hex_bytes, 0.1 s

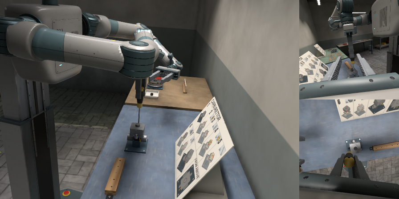R -16 411 1082, 0 100 0, -41 0 -91, 33. L 59 374 1207, -45 3 -89, -89 -1 45, 56. Base. Camera 660, 2 37 93, 100 -6 0

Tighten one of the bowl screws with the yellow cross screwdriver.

800800800800802AB4FFF8008008008008008008F8800800800
